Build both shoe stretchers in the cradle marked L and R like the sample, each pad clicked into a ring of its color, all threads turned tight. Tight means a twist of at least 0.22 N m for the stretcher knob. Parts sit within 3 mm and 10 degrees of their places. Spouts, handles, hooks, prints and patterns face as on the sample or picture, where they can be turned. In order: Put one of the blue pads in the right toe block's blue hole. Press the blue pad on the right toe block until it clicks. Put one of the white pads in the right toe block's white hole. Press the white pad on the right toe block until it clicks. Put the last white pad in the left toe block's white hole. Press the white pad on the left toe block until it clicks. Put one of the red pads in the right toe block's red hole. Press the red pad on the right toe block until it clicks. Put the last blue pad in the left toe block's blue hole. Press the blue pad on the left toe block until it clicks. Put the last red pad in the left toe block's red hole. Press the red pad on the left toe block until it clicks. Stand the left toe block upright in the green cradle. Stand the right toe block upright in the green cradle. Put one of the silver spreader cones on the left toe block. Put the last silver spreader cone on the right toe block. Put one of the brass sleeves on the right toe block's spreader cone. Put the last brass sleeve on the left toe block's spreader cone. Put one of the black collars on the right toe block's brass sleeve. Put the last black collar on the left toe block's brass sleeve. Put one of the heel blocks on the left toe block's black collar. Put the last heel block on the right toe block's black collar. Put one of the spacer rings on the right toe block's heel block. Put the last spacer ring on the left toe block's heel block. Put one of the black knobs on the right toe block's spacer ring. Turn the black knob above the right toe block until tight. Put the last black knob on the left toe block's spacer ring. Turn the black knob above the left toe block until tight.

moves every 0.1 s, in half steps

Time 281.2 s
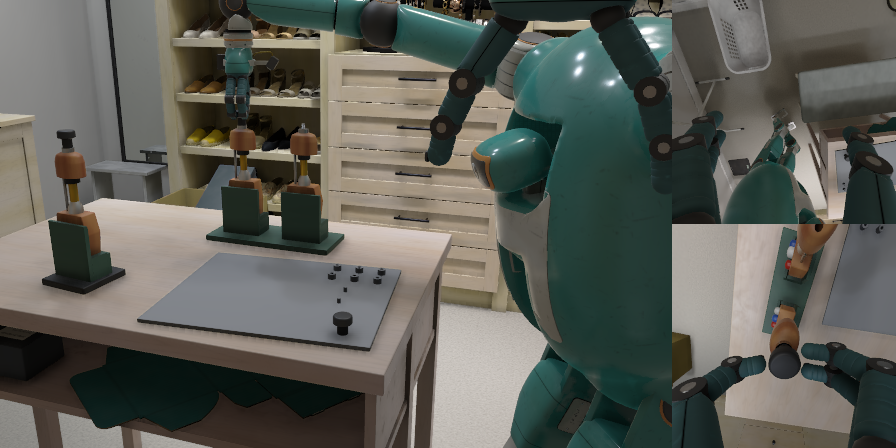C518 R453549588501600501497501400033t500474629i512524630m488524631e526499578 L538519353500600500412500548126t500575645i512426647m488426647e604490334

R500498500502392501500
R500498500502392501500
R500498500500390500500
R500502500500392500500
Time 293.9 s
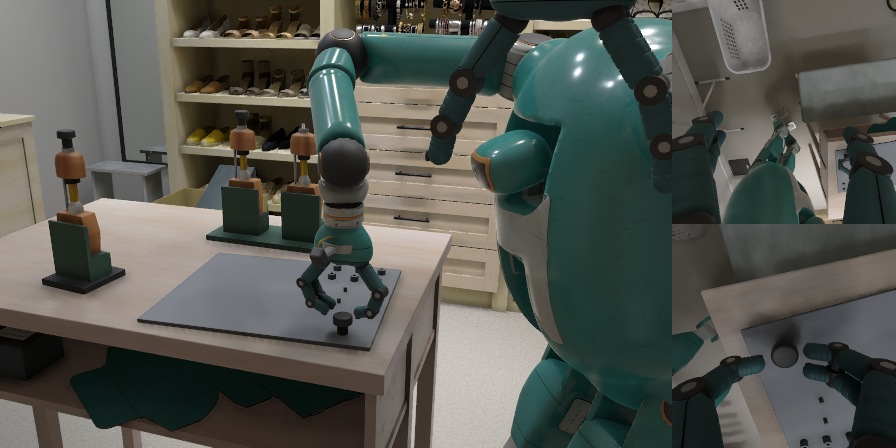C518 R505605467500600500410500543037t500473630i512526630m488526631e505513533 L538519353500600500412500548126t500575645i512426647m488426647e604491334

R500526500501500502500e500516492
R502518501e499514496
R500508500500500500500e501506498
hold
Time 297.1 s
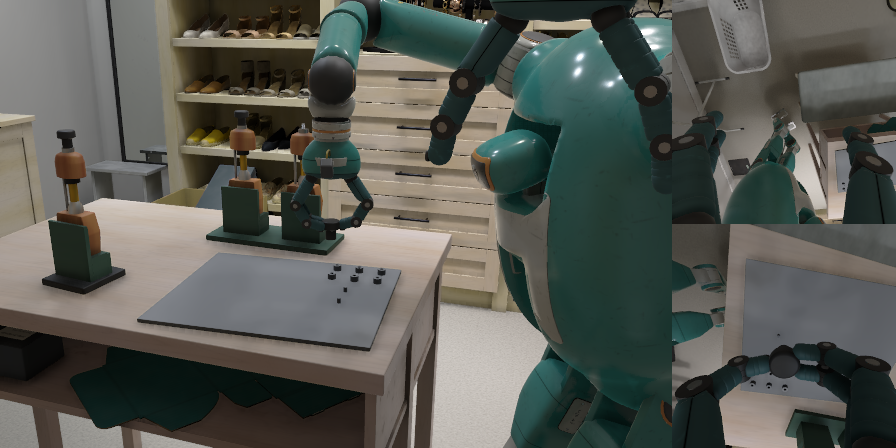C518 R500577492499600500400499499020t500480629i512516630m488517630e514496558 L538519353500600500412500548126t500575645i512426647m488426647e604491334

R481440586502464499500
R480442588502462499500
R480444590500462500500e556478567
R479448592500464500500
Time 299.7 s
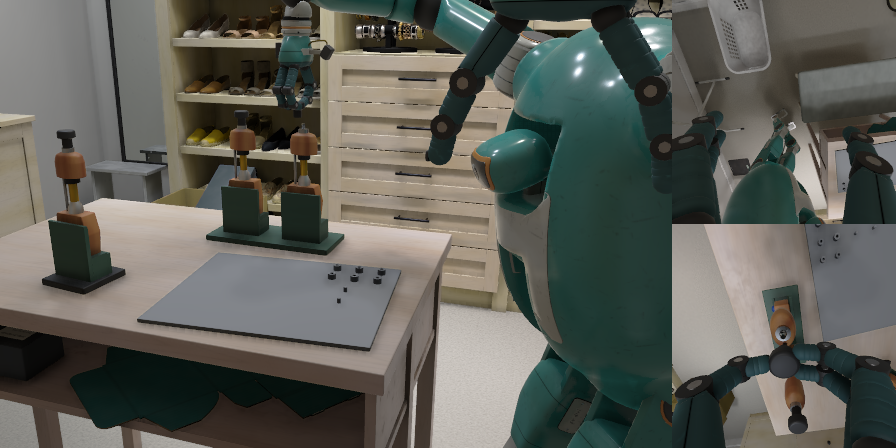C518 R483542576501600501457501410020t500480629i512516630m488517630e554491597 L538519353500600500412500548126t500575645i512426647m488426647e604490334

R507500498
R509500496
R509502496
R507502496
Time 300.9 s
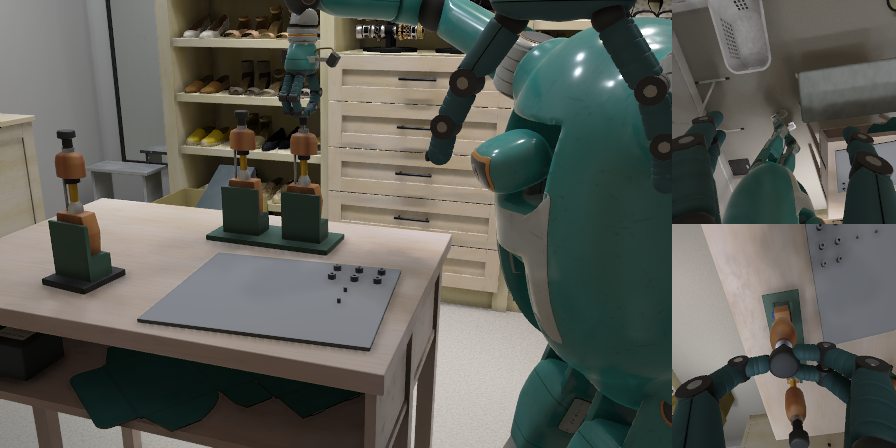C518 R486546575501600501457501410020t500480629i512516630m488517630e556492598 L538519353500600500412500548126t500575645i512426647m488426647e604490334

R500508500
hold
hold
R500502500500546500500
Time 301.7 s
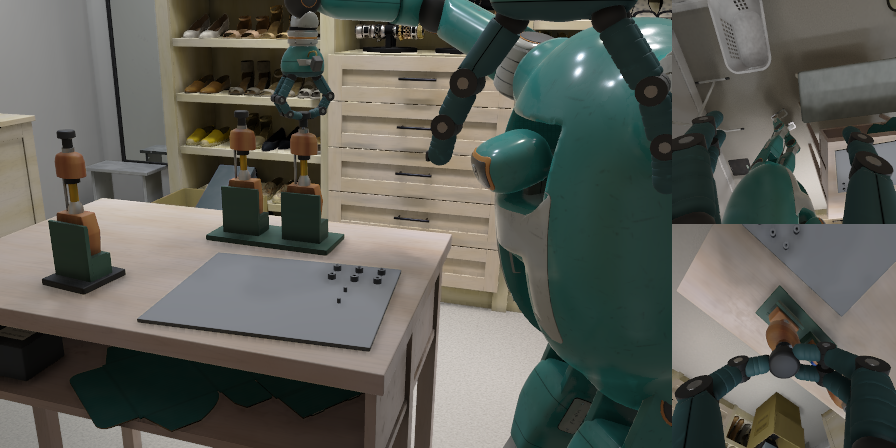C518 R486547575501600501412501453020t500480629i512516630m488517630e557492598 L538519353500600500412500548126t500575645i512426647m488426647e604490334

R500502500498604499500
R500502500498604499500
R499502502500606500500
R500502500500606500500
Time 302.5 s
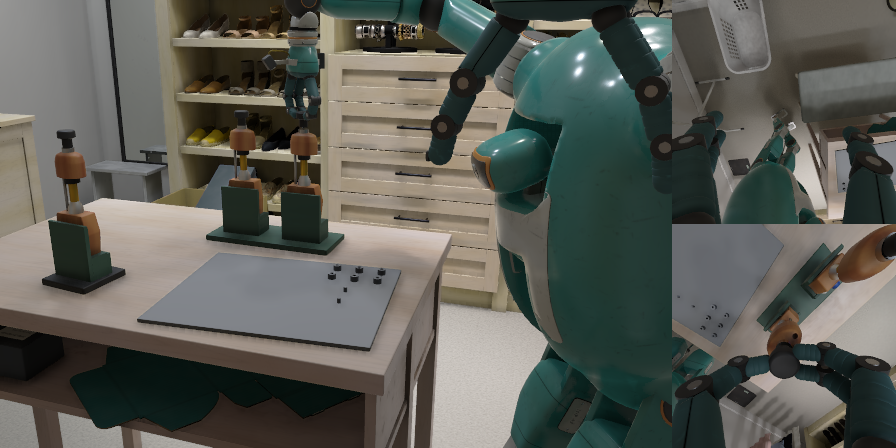C518 R486547575500600501455499589020t500480629i512516630m488517630e557491598 L538519353500600500412500548126t500575645i512426647m488426647e604490334

R500500500498604499500
R500500500500604500500
R500502500500606500500e503492497
R500502500500606500500
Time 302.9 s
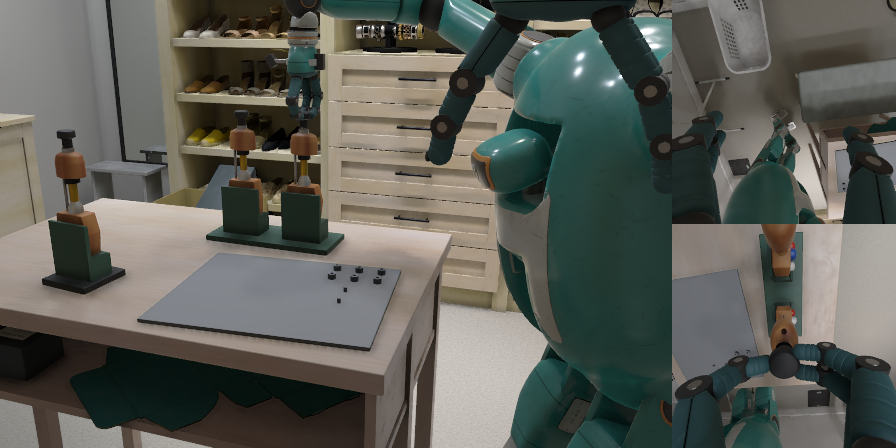C518 R486547575501600501532499595020t500480629i512516630m488517630e557491598 L538519353500600500412500548126t500575645i512426647m488426647e604490334

R500500500500598500500
R500502500500560500500
R498502499500520500500
hold
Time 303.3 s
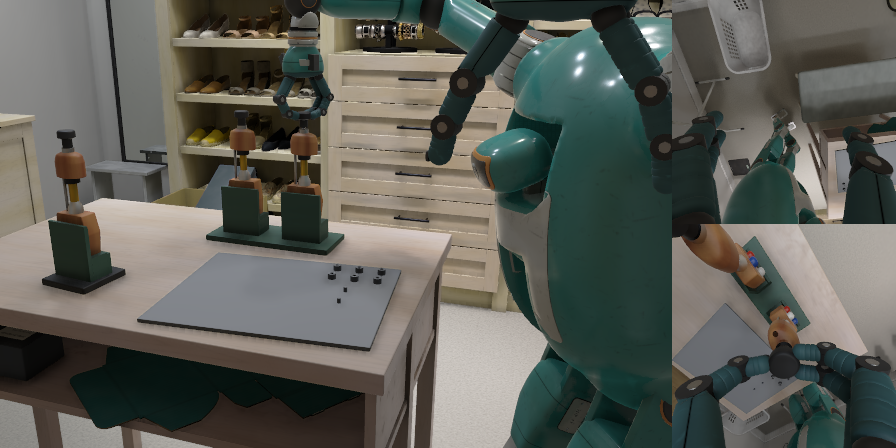C518 R486547575501600501578499562020t500480629i512516630m488517630e557491598 L538519353500600500412500548126t500575645i512426647m488426647e604490334

hold
R500500500500498500500t500507497i500494497m500494497
R500500500500496500500t500502499i500498499m500498499
Rt500499500i500501500m500501500
R500502500500490500500t500498500i500502500m500502500
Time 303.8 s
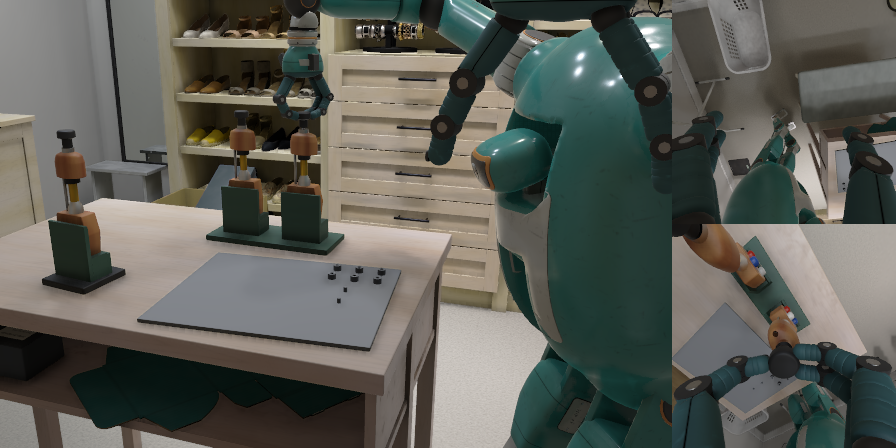C518 R486547575501600501578499563022t500478630i512517630m488517630e557491598 L538519353500600500412500548126t500575645i512426647m488426647e604490334

R500502500500454500500t500497500i500503500m500503500
R500502500500416500500t500496500i500504500m500504500
R500500500500398500500t500495500i500507500m500506500
R500500500500394500500t500498500i500505500
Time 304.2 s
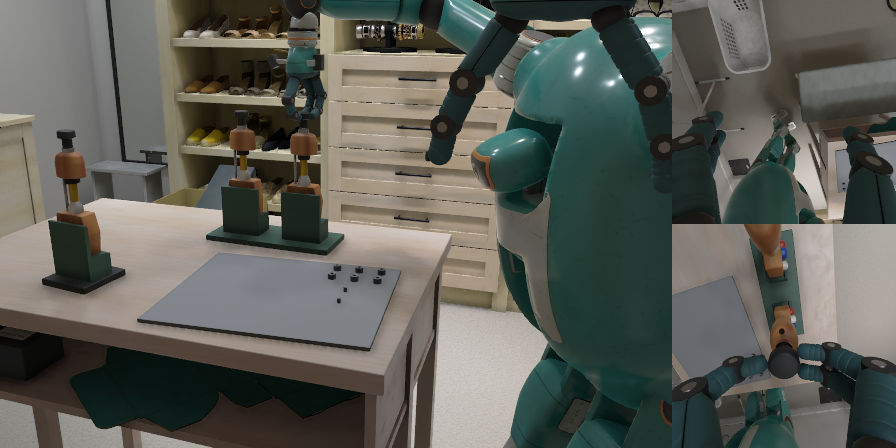C518 R486547575501600501534499594030t500474629i512521630m488522630e557491598 L538519353500600500412500548126t500575645i512426647m488426647e604490334

R500500500500392500500
R500500500500392500500t500501500e501498498
R500500500500392500500
R500500500500392500500
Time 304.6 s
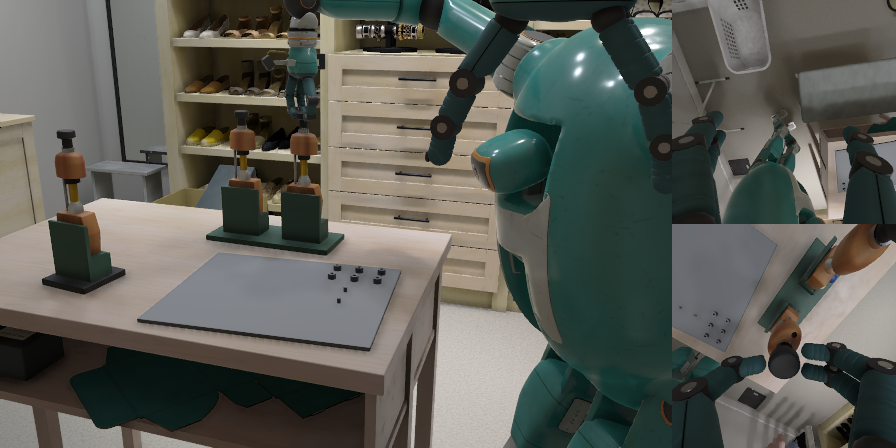C518 R486548575501600501455499589033t500474629i512525630m488525630e557491598 L538519353500600500412500548126t500575645i512426647m488426647e604490334

R500500500500392500500
R500500500500392500500
R500500500500390500500
R500500500500390500500e502496499
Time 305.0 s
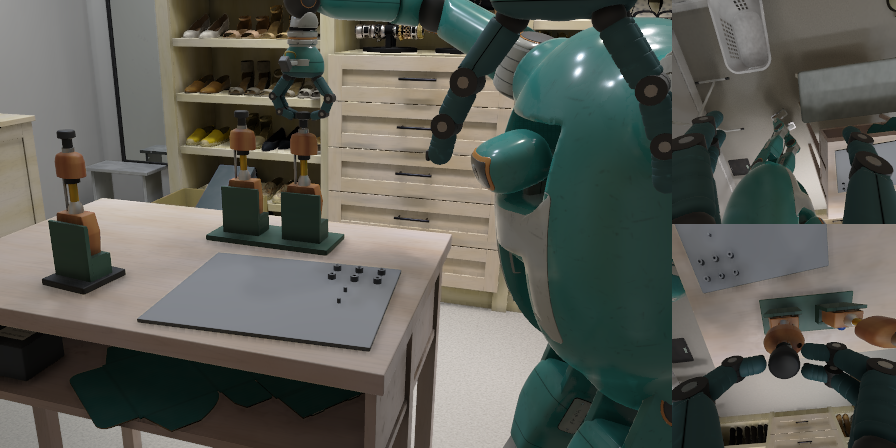C518 R486547575501600501404500527033t500474629i512525630m488525630e556492598 L538519353500600500412500548126t500575645i512426647m488426647e604490334

R500500500500392500500
R500500500500392500500
R500502500500392500500
R500500500500392500500
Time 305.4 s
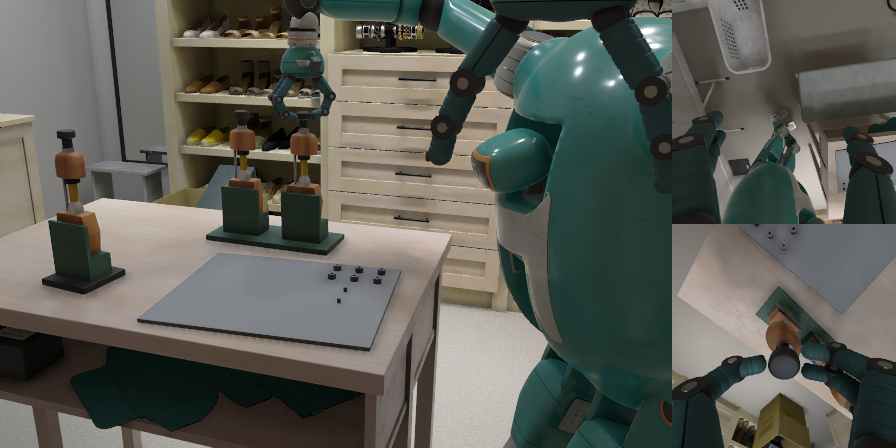C518 R486547575501600501415501448033t500474629i512525630m488525630e556492598 L538519353500600500412500548126t500575645i512426647m488426647e604490334

R500500500500392500500
R500500500500390500500
R500500500500392500500e502498499
R500500500502392501500
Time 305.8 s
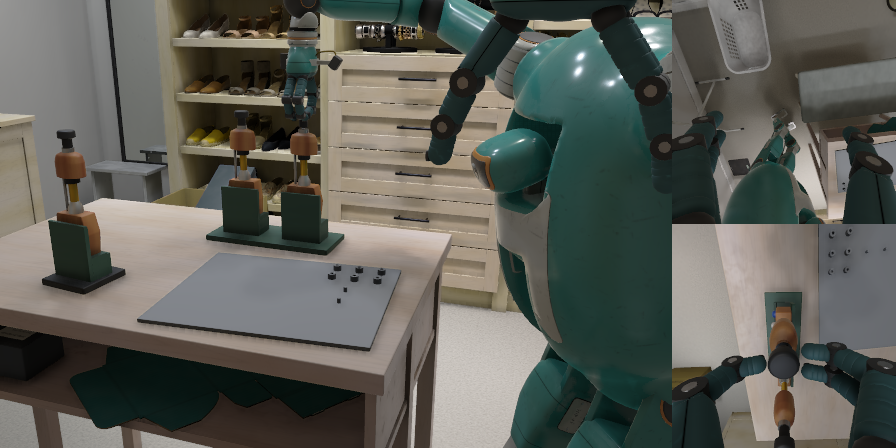C518 R487548575501600501481501402033t500474629i512525630m488525630e556492598 L538519353500600500412500548126t500575645i512426647m488426647e604490334

R500500500499390502500
R499500502500392500500
R499500502500392500500
R498500499500392500500e501494496
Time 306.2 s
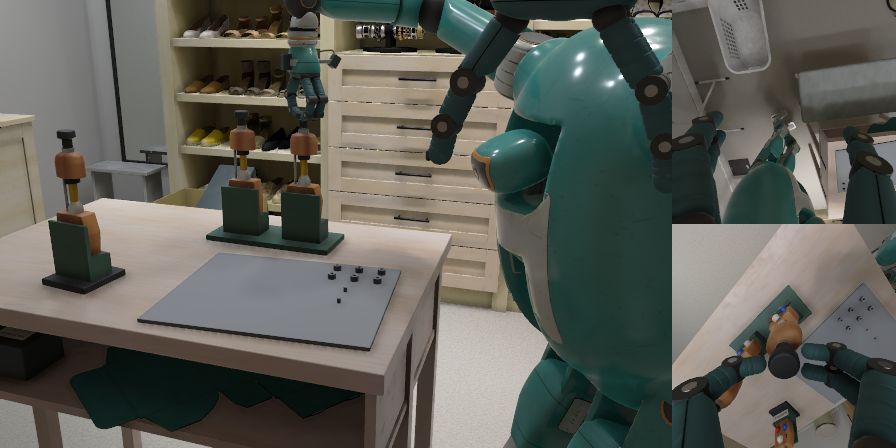C518 R486547575501600501551501414033t500474629i512525630m488525630e556493599 L539519353500600500412500548126t500575645i512426647m488426647e604490334

R500500500500392500500
R501498498500392500500
R502502501502392501500
R500500500501398502500
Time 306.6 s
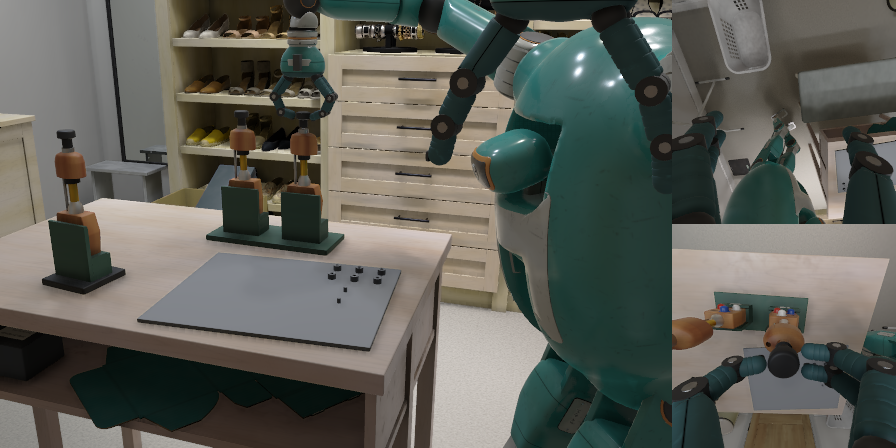C518 R486547575501600501599499489033t500474629i512525630m488525630e556493599 L538519353500600500412500548126t500575645i512426647m488426647e604490334

R500500500500436500500
hold
hold
hold
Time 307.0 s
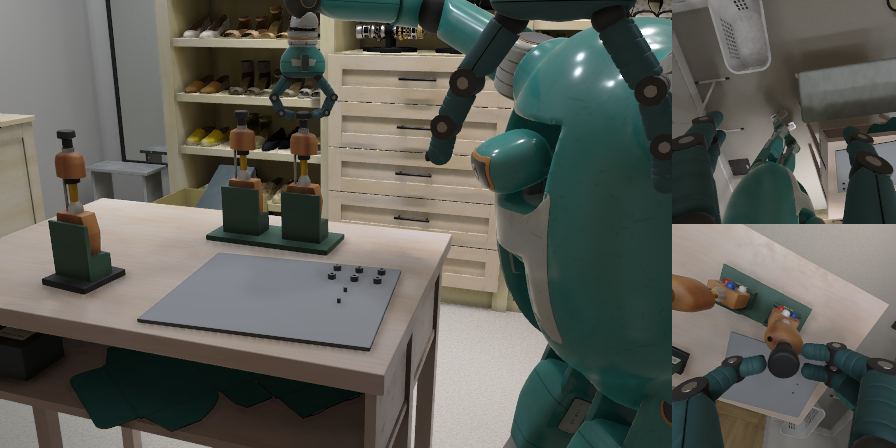C518 R486547575501600501599499517033t500474629i512525630m488525630e556493599 L538519353500600500412500548126t500575645i512426647m488426647e604490334

R499500502500502500500t500505500i500495500m500495500
R499500502500504500500
Rt500505500m500495500
R500500500500508500500i500495500m500495500
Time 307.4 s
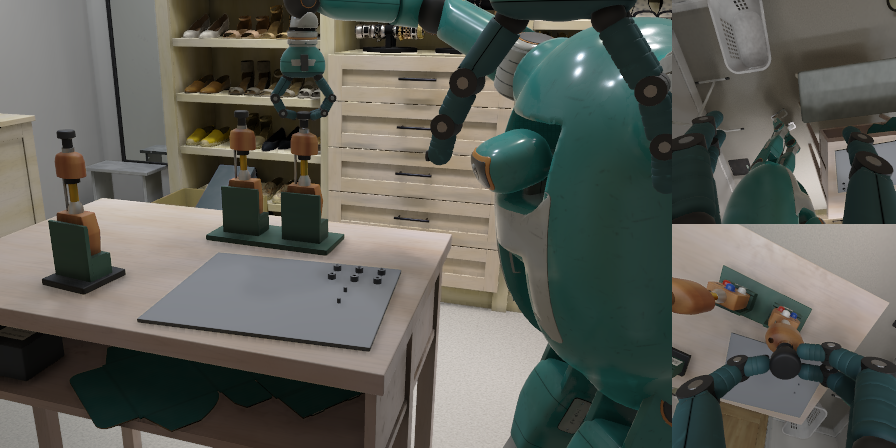C518 R486547575501600501599499514024t500479630i512520630m488520631e556493599 L538519353500600500412500548126t500575645i512426647m488426647e604490334

R500500500500544500500t500498500i500500501m500499500
R500500500500584500500t500502498i500497499m500496498
R500502500500602500500t500508495i500494497m500493496
R498500499500606500500t500512493i500491495m500491495
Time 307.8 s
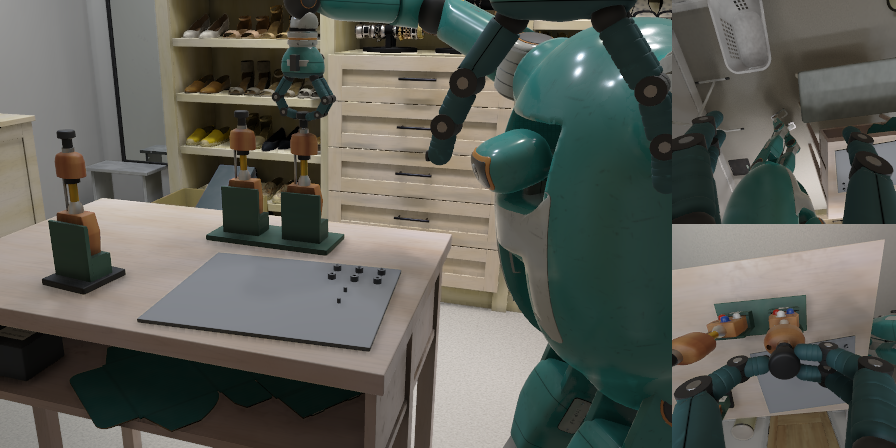C518 R486548575501600501589500454021t500480628i512517630m488518630e556493599 L538519353500600500412500548126t500575645i512426647m488426647e604490334

R498500499500608500500t500510495i500493496m500492496e499494496
R500498500500608500500t500511495i500491496m500490496
R500498500499608502500i500491497m500490497
R500500500500610500500t500511495
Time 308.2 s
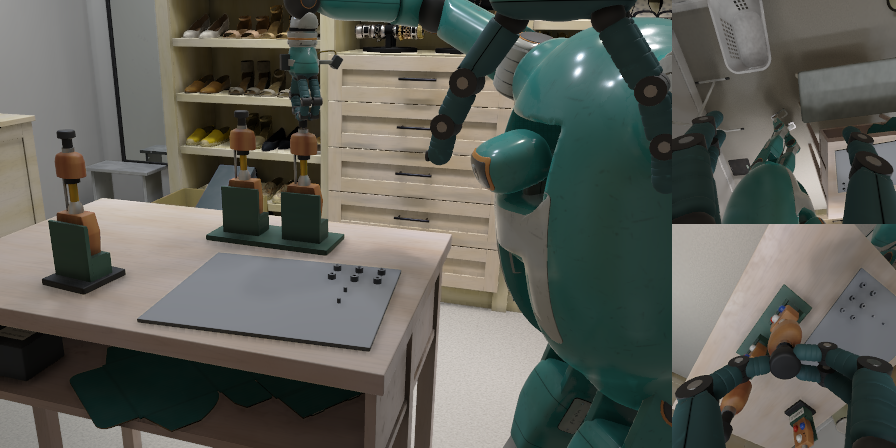C518 R486548575500600501526501404020t500480628i512517630m488518630e557492599 L538519353500600500412500548126t500575645i512426647m488426647e604490334

R500500500498608499500m500490496
R500500500500608500500
R500500500500610500500
R500500500500608500500e502496499
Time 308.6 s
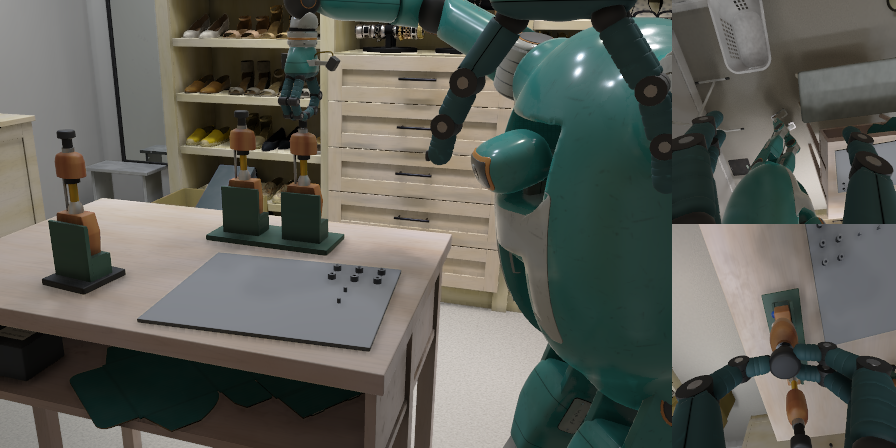C518 R486548575501600501447501415020t500480628i512517630m488518630e556493599 L538519353500600500412500548126t500575645i512426647m488426647e604490334

R500500500500608500500
R500500500498608499500
R500500500498608499500
R500500500500608500500t500510495m500491496
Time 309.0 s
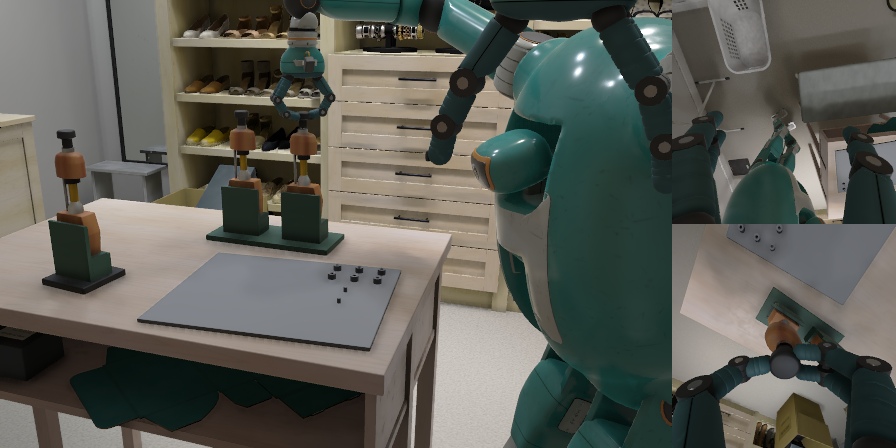C518 R486548575501600501402501481020t500480629i512517630m488518630e557492598 L538519353500600500412500548126t500575645i512426647m488426647e604490334

R500500500500608500500e503492497
R500500500500610500500
R500500500500610500500i500492496
R500500500500608500500
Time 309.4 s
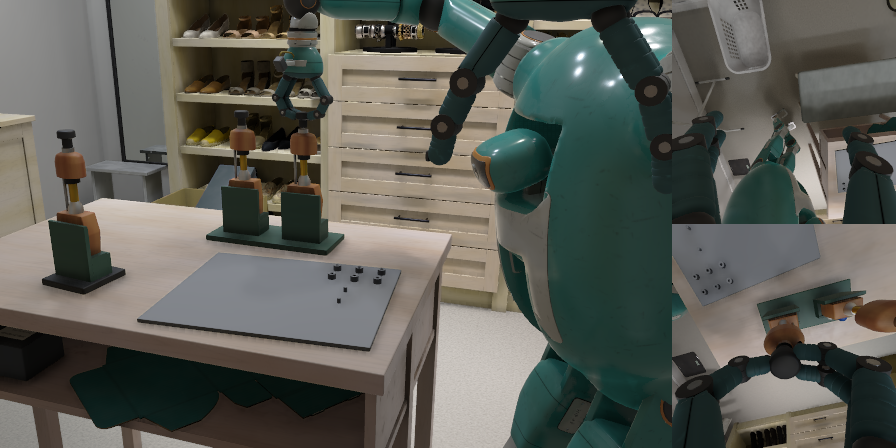C518 R486548575501600501420500560020t500480629i512517630m488518630e557491598 L538519353500600500412500548126t500575645i512426647m488426647e604490334

R500500500500608500500
R500500500500608500500
R500500500500608500500
R500500500500608500500
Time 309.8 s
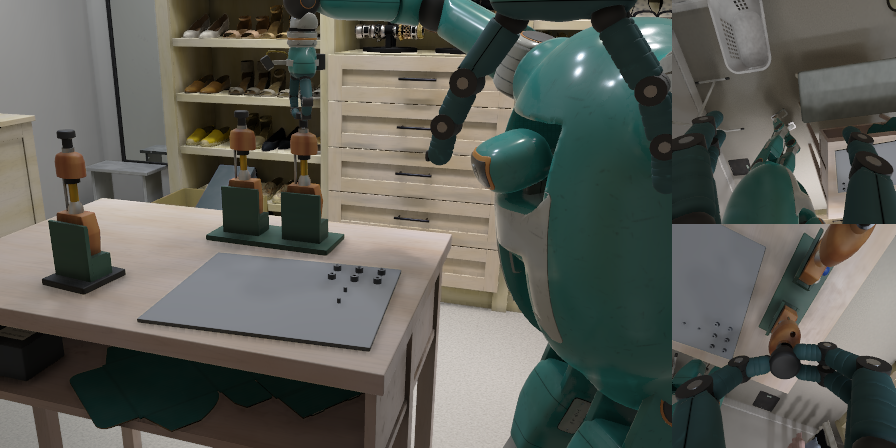C518 R486548575501600502489499599020t500480629i512517630m488518630e556492598 L538519353500600500412500548126t500575645i512426647m488426647e604490334

R500500500500610500500t500509497i500493497m500492497
R500500500499610502500t500510496i500492496m500491496e505492497
R500500500499608502500
R500500500498600499500
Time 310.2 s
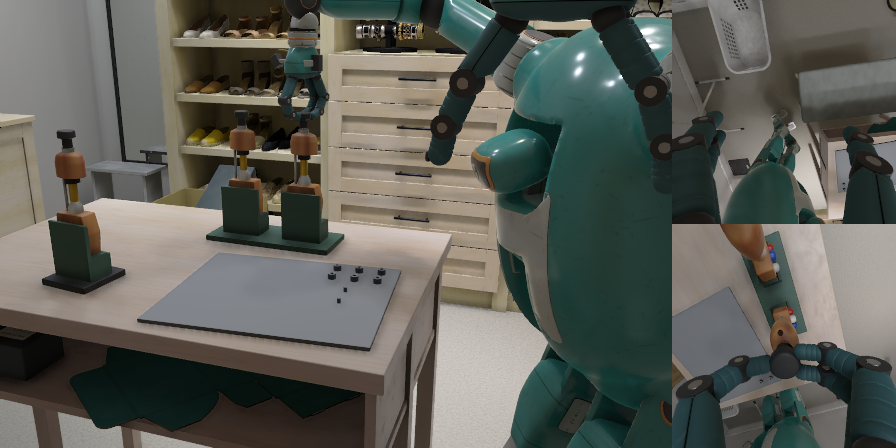C518 R486548575500600501565499576020t500480629i512517630m488518630e557491598 L538519353500600500412500548126t500575645i512426647m488426647e604490334

R500500500498562499500
R500500500500522500500t500506497i500495497m500494497
Rm500494498
hold
Rt500505498i500496498m500495498
R500500500500498500500t500502499i500498499m500498499
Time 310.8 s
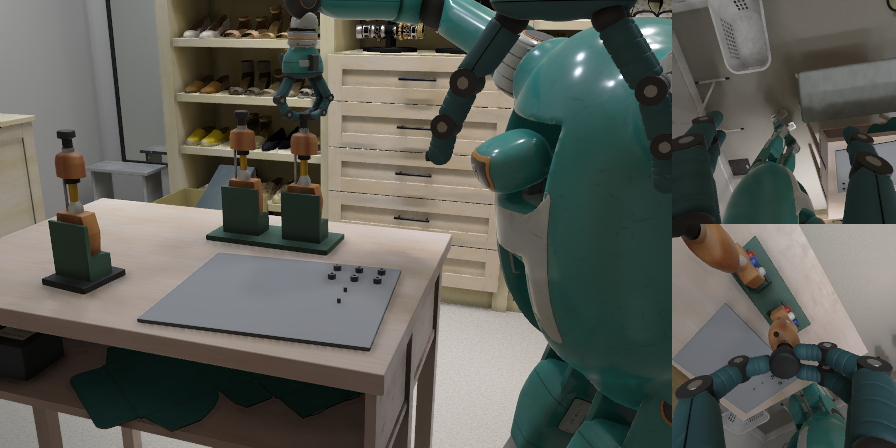C518 R486548575501600501578499563020t500480629i512517630m488518630e557491598 L538519353500600500412500548126t500575645i512426647m488426647e604490334

R500500500500496500500t500499500i500501500m500501500
Rt500498500i500502500m500502500
R500500500500492500500t500497500i500503500m500503500
R500502500500456500500t500496500i500504500m500504500
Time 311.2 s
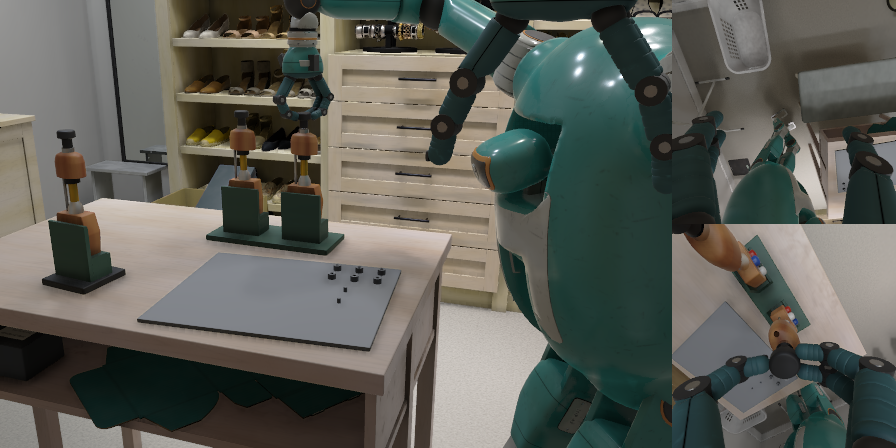C518 R486548575501600501576499565024t500478629i512519630m488520630e557491598 L538519353500600500412500548126t500575645i512426647m488426647e604490334

R500500500500418500500t500496500i500505500m500505500
R500500500500398500500t500498500
R500500500500392500500m500502500
R500500500500392500500
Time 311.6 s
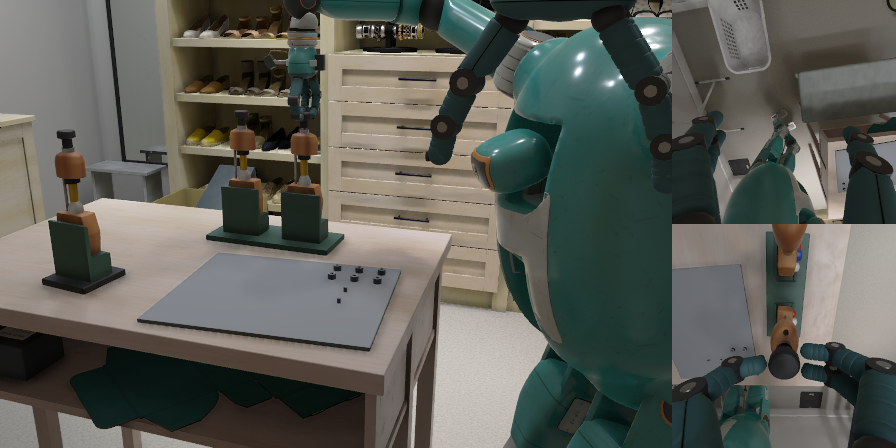C518 R486548575501600501524499597033t500474629i512524630m488524631e557492598 L538519353500600500412500548126t500575645i512426647m488426647e604490334

R500500500502392501500e501494496
R500500500502392501500
R500498500500392500500
R500500500500392500500
